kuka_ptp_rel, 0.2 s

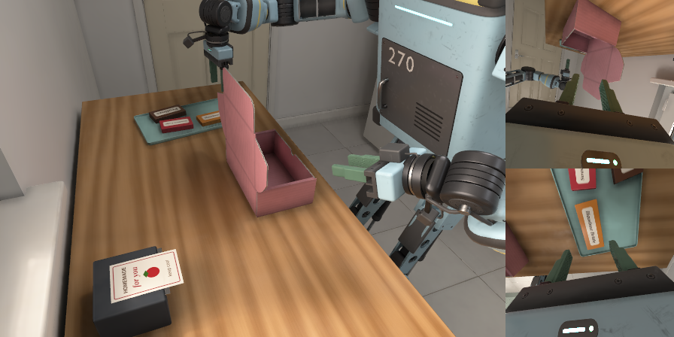R joints 75 59 -56 96 76 -100 24, 478 -389 993, 0 -1 -100, 14 -99 1, 70. L joints 17 36 6 127 91 -72 140, 399 197 1058, 35 -86 -37, 93 37 2, 39. Torso joints 494. Base. Camera 744 620 1434, -28 -75 -60, -94 35 1

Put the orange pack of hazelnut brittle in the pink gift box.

R: PTP_REL {A1 0.03, A2 0.11, A3 0.04, A4 0.22, A5 0.15, A6 -0.18, A7 0.14}
L: PTP_REL {A1 -0.19, A2 0.03, A3 0.16, A4 0.24, A5 0.03, A6 0.02, A7 0.04}
SET_base({forward 18.5, left -6.3, turn_left 0.01})
